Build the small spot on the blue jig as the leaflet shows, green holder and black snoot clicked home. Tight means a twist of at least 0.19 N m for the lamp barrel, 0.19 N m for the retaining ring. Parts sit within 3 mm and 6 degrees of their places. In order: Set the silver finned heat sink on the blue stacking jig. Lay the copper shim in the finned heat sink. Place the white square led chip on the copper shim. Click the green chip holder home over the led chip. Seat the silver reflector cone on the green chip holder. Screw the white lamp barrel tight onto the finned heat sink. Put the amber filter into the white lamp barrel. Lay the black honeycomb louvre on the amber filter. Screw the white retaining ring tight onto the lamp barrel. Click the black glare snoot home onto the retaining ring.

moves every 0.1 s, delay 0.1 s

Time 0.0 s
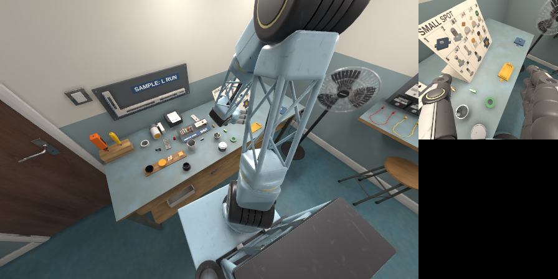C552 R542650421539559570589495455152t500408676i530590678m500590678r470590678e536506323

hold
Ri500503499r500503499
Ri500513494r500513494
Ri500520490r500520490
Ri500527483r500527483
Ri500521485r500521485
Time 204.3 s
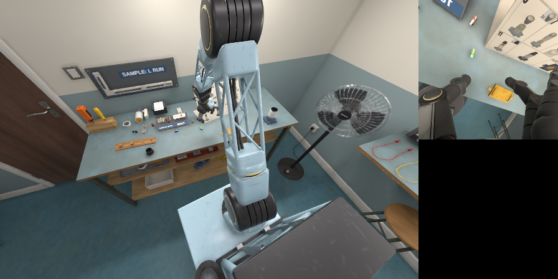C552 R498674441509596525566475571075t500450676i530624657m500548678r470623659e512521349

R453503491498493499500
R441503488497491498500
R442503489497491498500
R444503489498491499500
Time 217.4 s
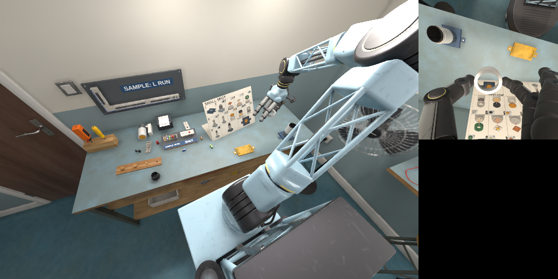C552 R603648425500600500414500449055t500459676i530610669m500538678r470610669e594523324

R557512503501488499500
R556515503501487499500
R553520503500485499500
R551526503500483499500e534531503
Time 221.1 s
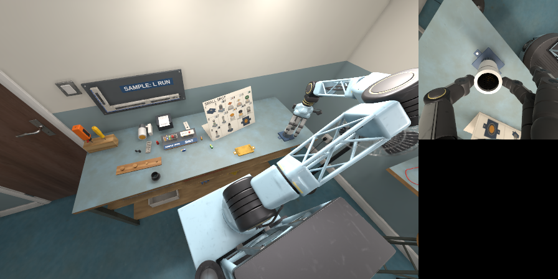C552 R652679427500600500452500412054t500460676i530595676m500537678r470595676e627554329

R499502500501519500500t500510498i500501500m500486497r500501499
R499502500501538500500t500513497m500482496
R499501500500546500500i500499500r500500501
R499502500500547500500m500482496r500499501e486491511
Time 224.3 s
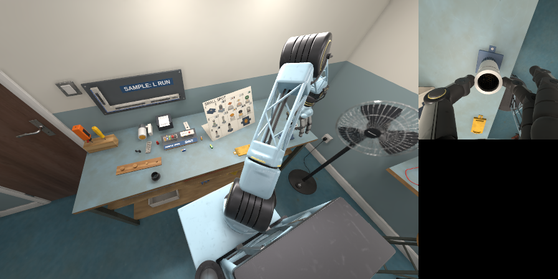C552 R652680427500600500538500408053t500461675i530595676m500537678r470595677e575545370

R499501501501549500500
R499501500500549501500
R499501500500548501500t500511498m500482497
R499501500500538500500t500505499m500491499
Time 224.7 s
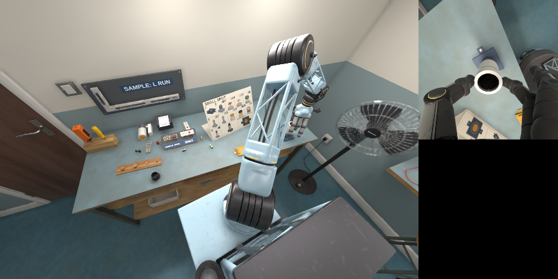C552 R652680427500600500467500406053t500461675i530595676m500537678r470595677e568549376

R499501500500523500500t500499500m500499500
R499501500500510500500m500500499
R500501500500503500500m500501500
Rt500499500
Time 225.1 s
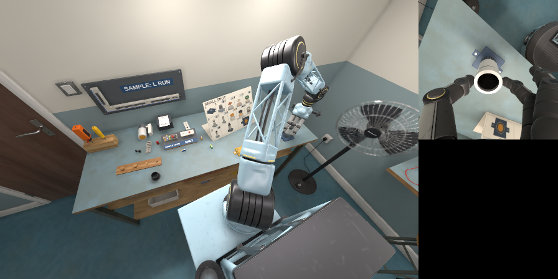C552 R652680427500600500440500420057t500459675i530595676m500539678r470595677e564551379

Rm500501500
Rt500495500i500504498m500505500r500504498
Rt500494500i500515492r500516491
Ri500517491r500522487
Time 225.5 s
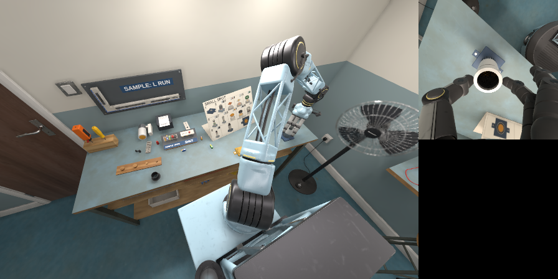C552 R652680427500600500440500420062t500456675i530597675m500542678r470597675e564551379

R500500499t500498500i500520487r500519488
Ri500515489r500514490
Ri500511492r500509493
Ri500506495
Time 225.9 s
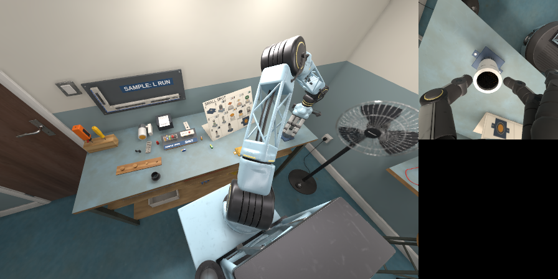C552 R652680427500600500440500420067t500453675i530620661m500544678r470621661e564551379

Ri500503498r500502498
R500499500500496500500
R500499500500479500500i500501499r500502498
R500500500500462500500r500504497
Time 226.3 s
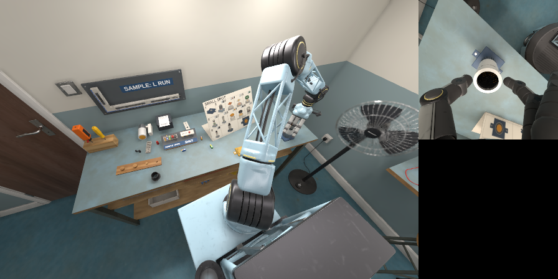C552 R652680427500600500445500417067t500453675i530625657m500544678r470622660e565551379

R500500499500454500500e517489485
R500500499500453500500r500502498
R501499500500452500500
R500500500500452500500
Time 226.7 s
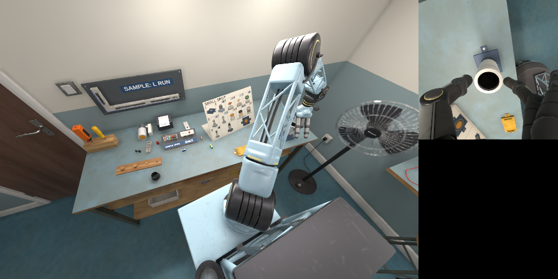C552 R652680427500600500509500400067t500453675i530625657m500544678r470625657e571547373

R500499500500451500500
R500499500500451500500
R500499500500451500500
R500500500500451500500
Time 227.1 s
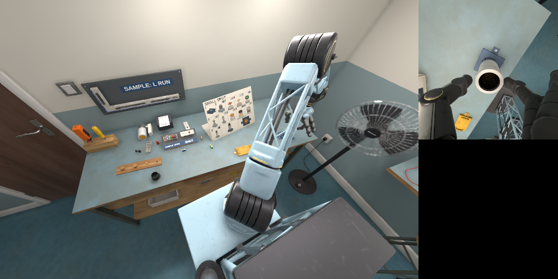C552 R652680427500600500573500431067t500453675i530625657m500544678r470625657e577544368

R500499500500451500500e519495483
R500499500500451500500
R500500500500451500500
R500500500500451500500
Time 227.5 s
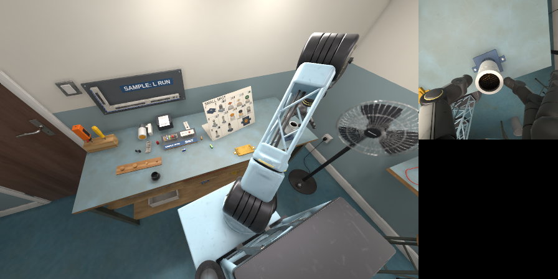C552 R652679427500600500600500498067t500453675i530625657m500544678r470625657e585542362

R500500500500451501500
R500499500500451501500
R500500500500451500500
R499500500500451500500
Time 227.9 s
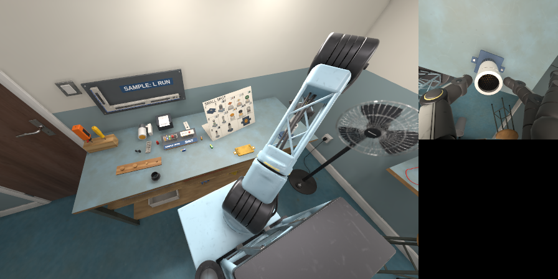C552 R652679427500600500576500565067t500453675i530625657m500544678r470625657e592542356

R499500500500451500500
R500500500500451500500e519502485
R500500499500451500500
R500499499500452500500
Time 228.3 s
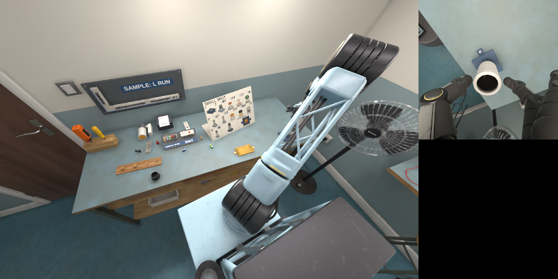C552 R652679427500600500513500599067t500453675i530625657m500544678r470625657e599542350

R500500500500451500500
R500500500499451500500
R500500499499451500500
R500500499500451500500e519505485
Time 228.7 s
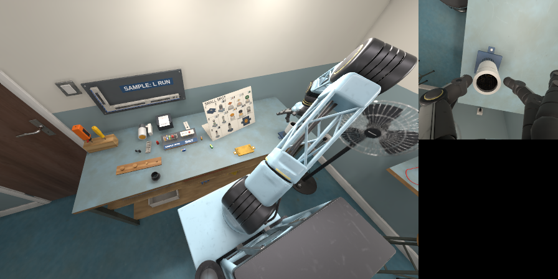C552 R652679427500600499444501583067t500453675i530625657m500544678r470625657e606543345

R500500499500451500500
R500500500500451500500
R499500500500452500500
R500500499500452500500
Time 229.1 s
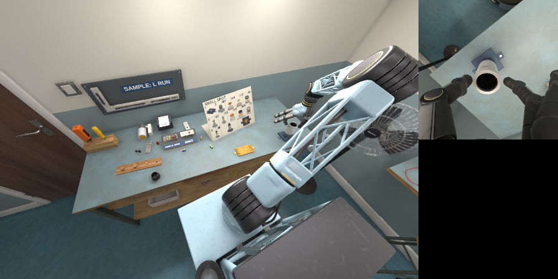C552 R652680427500600500403500524067t500453675i530625657m500544678r470625657e613546339

R500500499500453500500e518510486
R500500500499453500500
R500500500499453500500
R500500500500453500500
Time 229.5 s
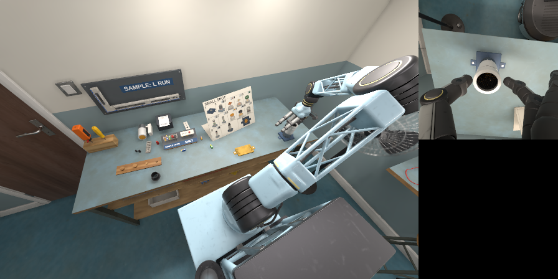C552 R652679427500600500410500456067t500453675i530625657m500544678r470625657e620550333

R500500499500454500500
R500500499500461500500t500503500m500497500e515511488
R499500500500475500500t500507500m500494500
R500500500500488500500t500510500m500490500
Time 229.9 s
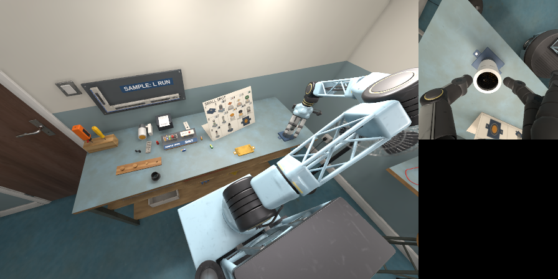C552 R652679427500600500452500412065t500454675i530625657m500543678r470625657e627554329

Rt500507500m500494500
R500500500500499500500t500502500i500499501m500496499r500498502
Rt500506499i500493506m500490498r500494505
Rt500510498m500483496r500493506
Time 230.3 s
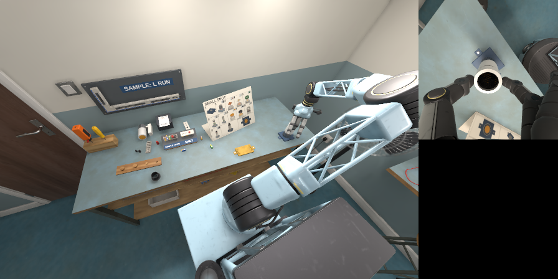C552 R652679427500600500459500409055t500459676i530624657m500538678r470624658e628555328

R499500499500509500500t500511498i500492506r500492506
R499500500500527500500t500513498i500492506m500482496r500492506
R499500500500542500500i500492506r500492506
R499500500500547500500i500492505r500492505
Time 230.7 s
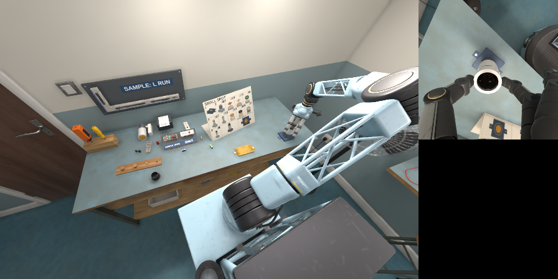C552 R652679427500600500437500423053t500460676i530614665m500536678r470614665e626554329

R499500500500547500500i500492505r500492505
R499500500500547501500i500492505r500492505
R499500500500548501500i500492505r500492505e486493511
R499500500500548500500i500492504r500492504
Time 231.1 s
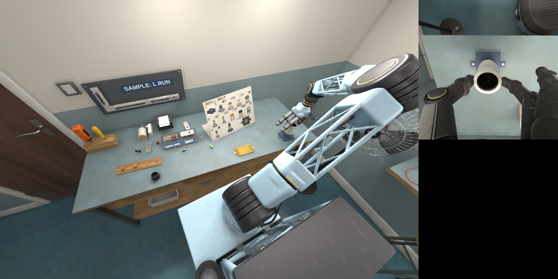C552 R652680427500600500402500482052t500460676i530604672m500536678r470604672e619549334

R499500500500548500500
R499500500500549500500i500496502r500496502
R499500500500549500500i500496501r500496501
R499501501501549500500
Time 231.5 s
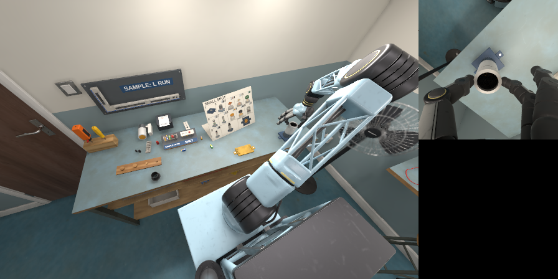C552 R652679427500600500414501551053t500460676i530597675m500536678r470597675e612545340

R499501501501549500500e486495511
R499500500500550501500
R499501500500550501500
R499501501500549500500
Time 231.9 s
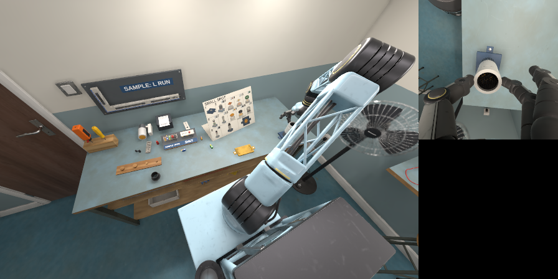C552 R652680427500600499470500596052t500460676i530594676m500536678r470594676e605543345

R499501501501549500500
R499501500501549500500
R499501500501549500500
R499501501500549500500
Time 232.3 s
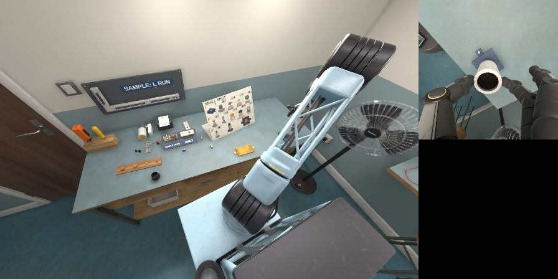C552 R652680427500600500541500591052t500460676i530594676m500536678r470594676e598542351

R499501501500549500500e486501513
R499501501500549500500
R499501500501549500500
R499502500500549500500
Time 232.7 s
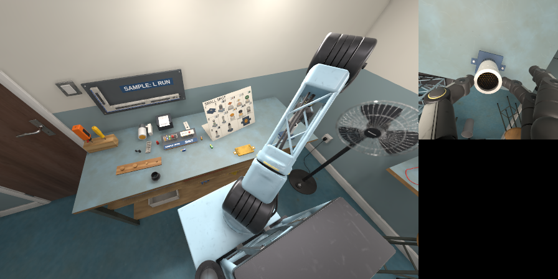C552 R652680427500600500591500541052t500460676i530594676m500536678r470594676e591542357

R499502500500550500500
R499502500500550500500
R499502500500549500500
R499502500500549500500
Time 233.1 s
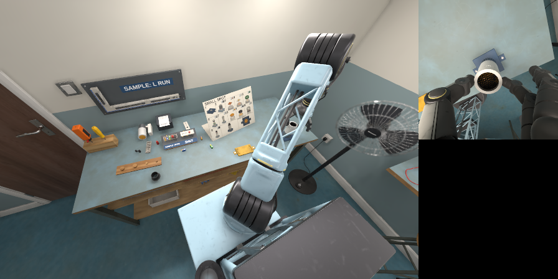C552 R652680427500600500595500469052t500460676i530594676m500536678r470594676e584542363

R499502500500549500500
R498502500500549500500
R498502500500549500500e486506513
R498502500500549500500
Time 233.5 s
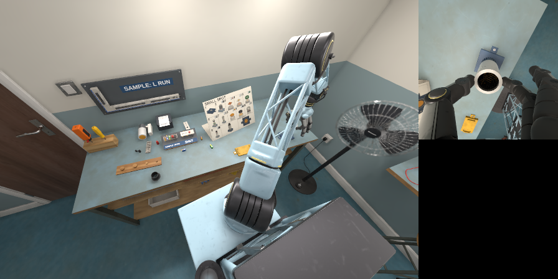C552 R652680427500600500550500414052t500461676i530594676m500537678r470594676e576545369

R499502500500549500500
R499502501500549500500
R499502500500549501500
R498502500500547501500t500510498m500484497
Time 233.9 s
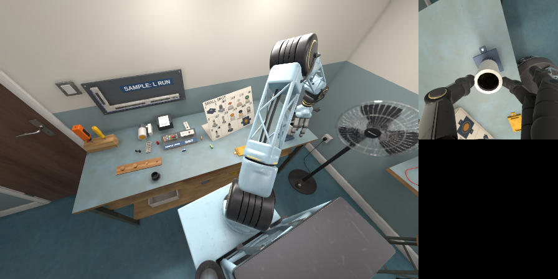C552 R652680427500600500480501402052t500461676i530594676m500537678r470594676e570548374

R499502500500534500500t500504499m500493499
R498502500499519500500t500499500m500500501
R499502499499508500500m500501500
hold
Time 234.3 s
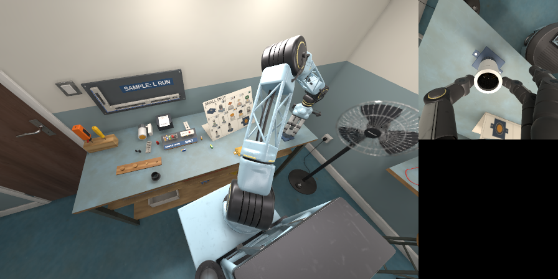C552 R652680427500600500440500420055t500459676i530594676m500538679r470594676e565551379

R499501499500500500500t500499500m500501499
Rt500498500i500504498m500502500r500504498
Rt500494500i500510495m500506500r500510495
R500500500500499500500t500494500i500515492r500515492
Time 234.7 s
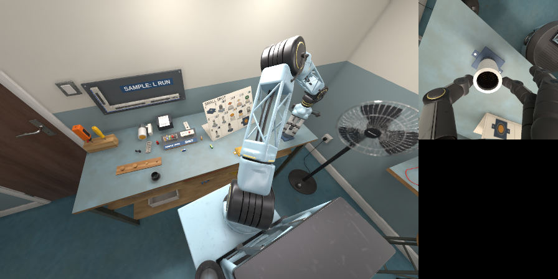C552 R652681427500600500440500420059t500457676i530596675m500540678r470596675e564551379

R500500500500486500500i500520488r500520488
R501500500500467500500t500499500
R501499499500456500500i500510493r500511493
R501499499500453500500i500507495r500508494
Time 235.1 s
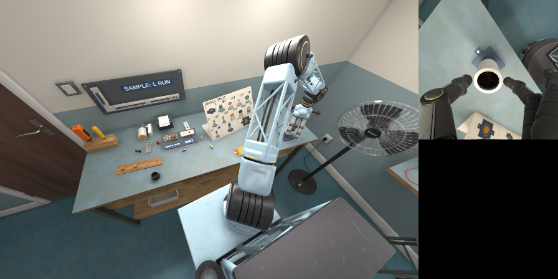C552 R652681427500600500467500405068t500453676i530616663m500544678r470617663e566550377

R500499500500453500500i500506495r500506495
R500500500500452500500i500505496
R500500500500451500500r500504496e519492484
R500499500500451500500
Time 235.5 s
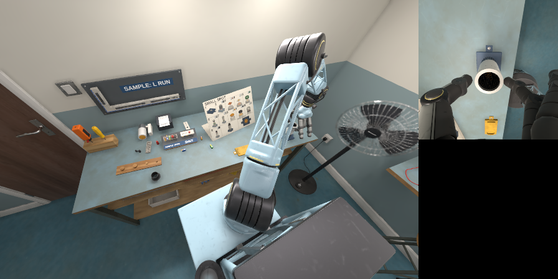C552 R652681427500600500537500407068t500453676i530624658m500544678r470621660e573546372

R501499500500451500500
R500500500500451500500r500505496
R500500500500451500500
R500499500500451500500r500503497
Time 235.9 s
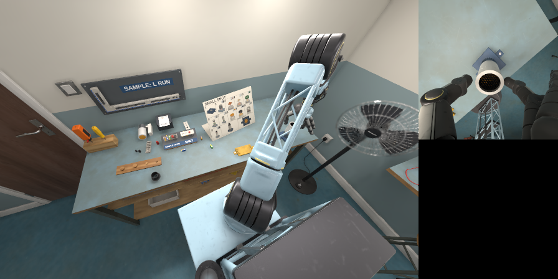C552 R652681427500600500589500455068t500453676i530625657m500544678r470624658e581544365

R500499500500451500500
R500500500500451500500
R500500500500451500500e520498484
R500500500500451500500
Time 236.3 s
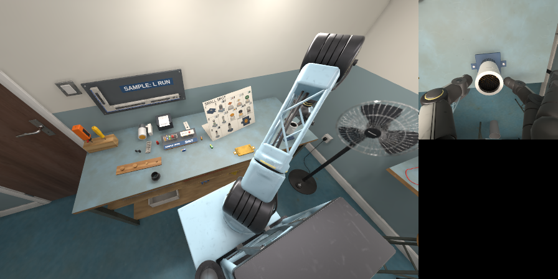C552 R652680427500600500596500526068t500453676i530624657m500544678r470625656e587542360

R500499500500451500500
R500500500500451500500
R500500500499451500500
R500500499499451500500
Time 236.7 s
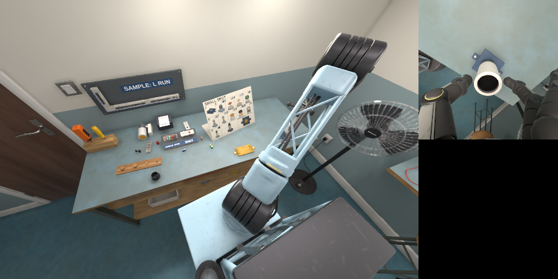C552 R652680427500600500554500584068t500453676i530624657m500544678r470625656e595542354

R499500500500451500500
R499500500500451500500
R500500499500451500500e520504485
R500500500499451500500
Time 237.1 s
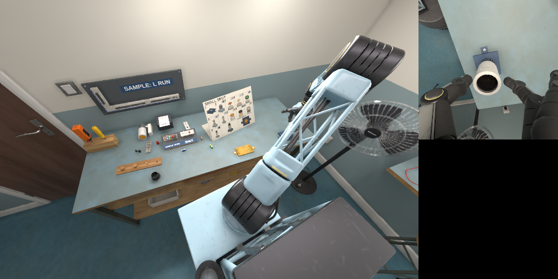C552 R652680428501600500484500599068t500453676i530624657m500544678r470625656e601542349

R500499499499452500500
R499499500500451501500
R500500499500451501500
R501500499500451500500
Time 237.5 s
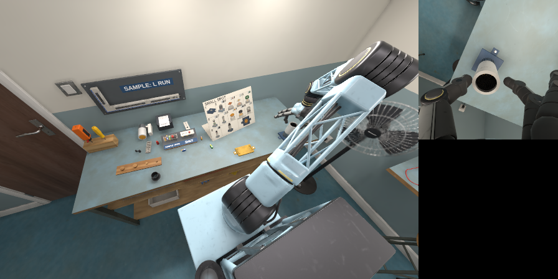C552 R652680427500600500422500563068t500453676i530624657m500544678r470625656e609544343

R500500500500451500500e518508486
R499500500500452500500
R500500499500453500500
R500500500500453500500
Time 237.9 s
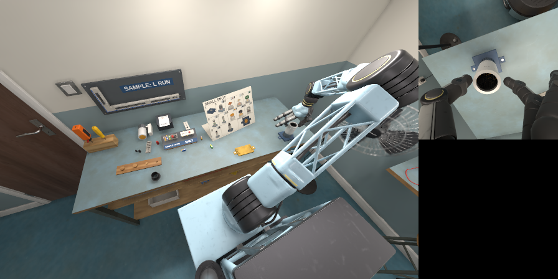C552 R652680427500600500400500496068t500453676i530624657m500544678r470625656e616548337

R500500500500453500500e517511487
R500500499500453500500
R500501499500453500500
R500500500500456500500t500502500m500498500
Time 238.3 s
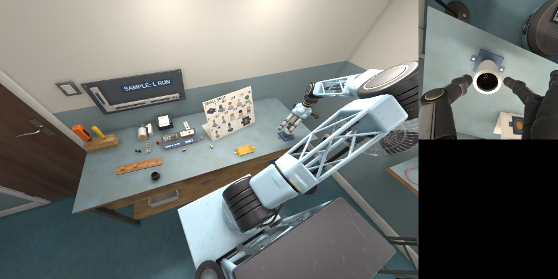C552 R652680427500600500426500433068t500453676i530624657m500544678r470625656e623552332

R500500500499469500500t500505500m500495500e512510492
R500500500500484500500t500509500m500491500
R499500500500494500500t500511500m500489500
Rt500502500m500497500r500499501
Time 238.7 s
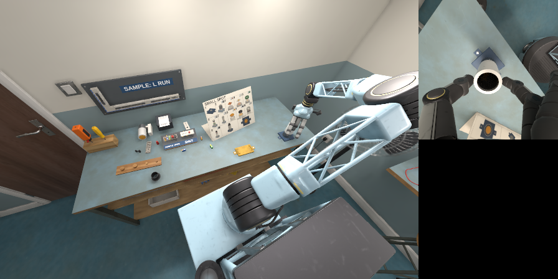C552 R652680427500600500458500409057t500458676i530624657m500538678r470625656e628556328

Rt500505499i500496503m500492498r500495504
Rt500509498i500493506m500485496r500493506
Rt500512497i500492506m500483495r500493506
Rt500514497i500492506m500482496r500492506
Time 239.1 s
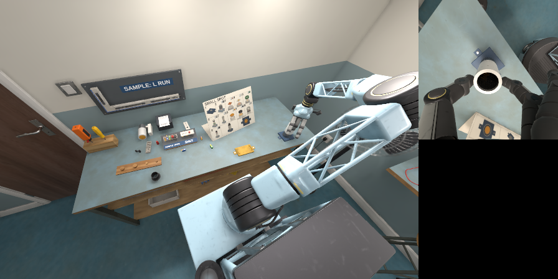C552 R652680427500600500458500409054t500459676i530620661m500537678r470620661e628556328

Ri500492506m500482496r500492506
Ri500492505r500492506
R499500500i500492505r500492505
Ri500492505r500492505
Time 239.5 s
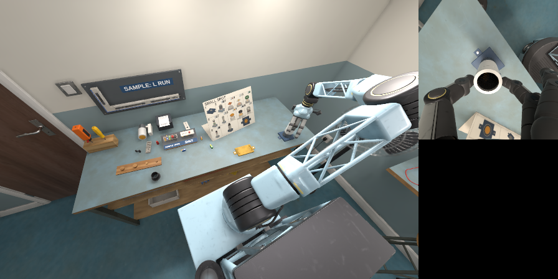C552 R652680427500600500458500409053t500460676i530610668m500537678r470611668e628556328

Ri500492505r500492505
Ri500492504r500492505
R499500500500510500500i500491504
R499500500500528500500
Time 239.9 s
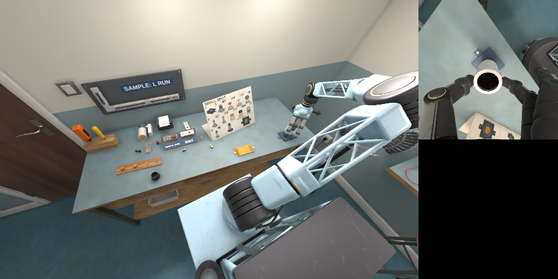C552 R652680427500600500457500410053t500460676i530600674m500537678r470601674e628556328

R499500500500542500500
R499500500500546500500
R499500500500546500500
R499500500500547500500
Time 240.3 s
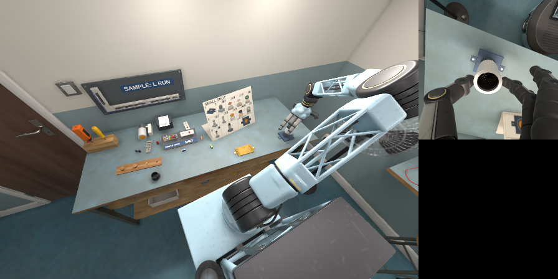C552 R652680427500600500414500450053t500460676i530595675m500536678r470599675e623552332

R499500500500548500500e485492511
R499500500500549500500
R499500500500549500500
R499500501501548500500
